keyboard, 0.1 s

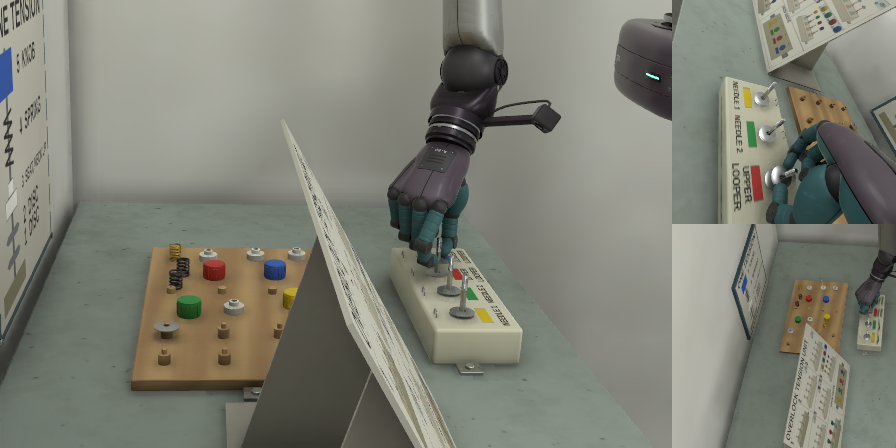R 133 383 1066, 0 100 0, -47 0 -88, 10, tips 18 29 107, 18 63 108, 7 45 63, -10 43 56, -22 42 51. Base. Camera 423, 2 30 95, 100 -5 0

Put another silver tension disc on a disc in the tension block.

> f2 x10
